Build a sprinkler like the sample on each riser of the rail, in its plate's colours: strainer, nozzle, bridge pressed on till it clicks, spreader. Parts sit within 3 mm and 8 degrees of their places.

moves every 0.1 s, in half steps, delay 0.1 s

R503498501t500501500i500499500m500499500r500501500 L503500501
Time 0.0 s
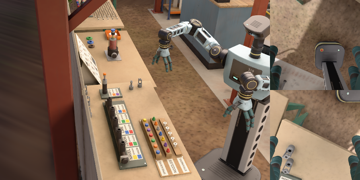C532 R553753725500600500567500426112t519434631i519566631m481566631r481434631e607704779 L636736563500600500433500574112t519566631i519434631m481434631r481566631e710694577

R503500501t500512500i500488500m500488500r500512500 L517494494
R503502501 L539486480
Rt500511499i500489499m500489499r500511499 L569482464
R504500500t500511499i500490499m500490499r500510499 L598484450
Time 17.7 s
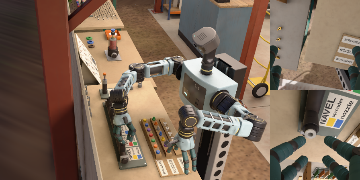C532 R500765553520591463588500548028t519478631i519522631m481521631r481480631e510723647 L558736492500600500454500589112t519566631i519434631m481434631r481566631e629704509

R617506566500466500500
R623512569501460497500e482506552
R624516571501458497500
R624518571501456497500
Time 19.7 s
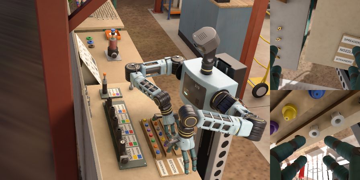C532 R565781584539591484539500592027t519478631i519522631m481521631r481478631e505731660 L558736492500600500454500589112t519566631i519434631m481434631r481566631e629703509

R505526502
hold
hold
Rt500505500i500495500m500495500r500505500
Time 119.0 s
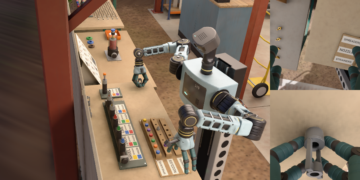C532 R520791724513594468593500537022t518480630i519519630m481505625r481494626e588726745 L558736492500600500454500589112t519566631i519434631m481434631r481566631e629703509

R502476499t500539474i500448450m500462462r500538462
R499450494498502501500t501537476e506500499
R492428471498506501500i500448449e498500501
R485418440500508500500
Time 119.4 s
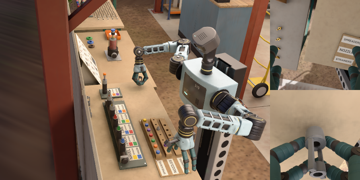C532 R520786723512594468593500536020t519482628i519518630m481504625r481495625e589726745 L558736492500600500454500589112t519566631i519434631m481434631r481566631e629703509

R477424413500510500500
R472434393500512500500
R469446383498514501500
R467452380497516499500e426502509
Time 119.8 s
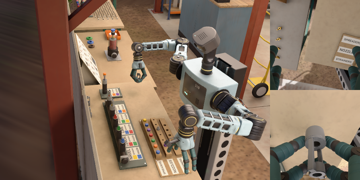C532 R516774709510594468595500530020t520482628i519518630m481504625r481495625e585725746 L558736492500600500454500589112t519566631i519434631m481434631r481566631e629703509

R466456378497516499500
R465458376497518499500
R466462373498518501500
R466464373498518501500
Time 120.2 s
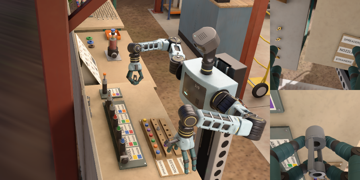C532 R509766688508594467598499521020t520482628i519518630m481504625r481495625e571724747 L558736492500600500454500589112t519566631i519434631m481434631r481566631e629703509

R466464373498518501500
R466464373498520501500
R466466373496520502500
R466466373496520502500
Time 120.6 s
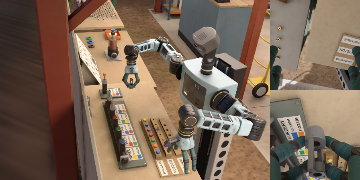C532 R503761667504594467600499510020t520482628i519518630m481504625r481495625e551723744 L558736492500600500454500589112t519566631i519434631m481434631r481566631e629703509

R466468373496520502500
R466468373498520501500
R465470372498520501500e388498405
R465472372498518501500e399494399
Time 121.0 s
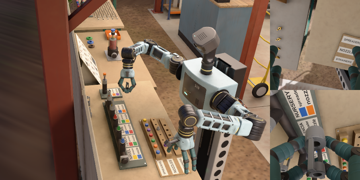C532 R496755646500594467600500498020t520482628i519518630m481504625r481495625e530724733 L558736492500600500454500589112t519566631i519434631m481434631r481566631e629703509

R465476372498518501500t498537477i501448448e410488391
R467480371498516501500
R467484371498516501500
R467490371496516502500
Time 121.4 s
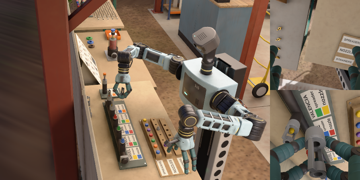C532 R490752624497594467599499489020t517482628i519518630m481504625r481495625e514722715 L558736492500600500454500589112t519566631i519434631m481434631r481566631e629704509

R467502375497514504500
R470516385497512504500
R478534417499510503500
R488544450
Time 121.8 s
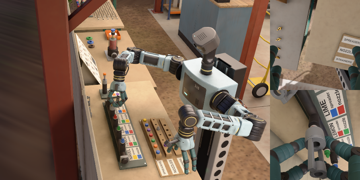C532 R484752604494594467598500481020t517482628i519518630m481504625r481495625e505721696 L558736492500600500454500589112t519566631i519434631m481434631r481566631e629704509

R496536479
hold
hold
R501500502t502536478
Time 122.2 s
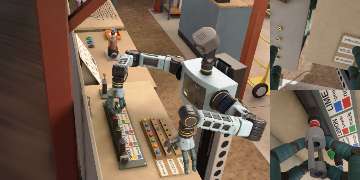C532 R483758599493594467598500479020t517482628i519518630m481504625r481495625e504723690 L558736492500600500454500589112t519566631i519434631m481434631r481566631e629704509

hold
hold
hold
hold
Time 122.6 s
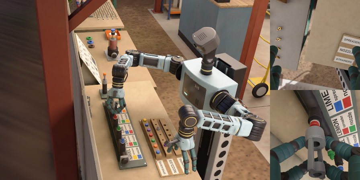C532 R483758599493594467598500479020t519482629i519518630m481504625r481495625e504723690 L558736492500600500454500589112t519566631i519434631m481434631r481566631e629704509

R500498504
hold
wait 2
R500500500501504497500i501448447
R499502498502508495500
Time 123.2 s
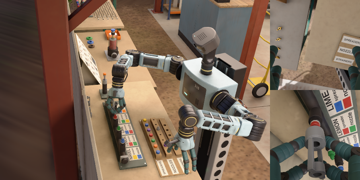C532 R483758599493594467598500479020t519482629i519518630m481504625r481495625e504723690 L558736492500600500454500589112t519566631i519434631m481434631r481566631e629704509

R499508498
R500518500500504496500
R501526502
R502530504
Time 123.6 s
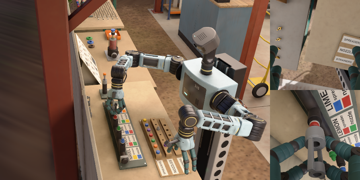C532 R482760599494595468597497475020t519482629i519518630m481504625r481495625e504724689 L558736492500600500454500589112t519566631i519434631m481434631r481566631e629704509

R502532504
R501532502
R503530501
R503534501
